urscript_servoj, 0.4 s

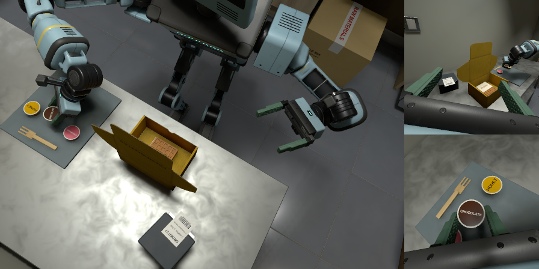R joints 142 47 -105 111 -117 99 111, 579 -321 871, 40 -49 -78, -77 -64 1, 50. L joints 40 63 35 133 -72 51 -21, 447 299 1078, 67 -74 -7, -73 -65 -21, 110. Torso joints 264. Base. Camera 835 169 1752, -41 -4 -91, -38 92 13
servoj([2.4800, 0.8237, -1.8271, 1.9414, -2.0335, 1.7289, 1.9387]) # right
rq_move(140) # right
servoj([0.7046, 1.1063, 0.6071, 2.3172, -1.2516, 0.8947, -0.3737]) # left
rq_move(0) # left
set_torso([0.264])
set_base([0.000, 0.000, 0.0000])

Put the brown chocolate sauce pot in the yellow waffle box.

servoj([2.5377, 0.6861, -1.7423, 2.0410, -1.9357, 1.7825, 1.9516]) # right
rq_move(144) # right
servoj([0.7073, 1.1087, 0.6085, 2.3161, -1.2494, 0.8951, -0.3721]) # left
set_torso([0.262])
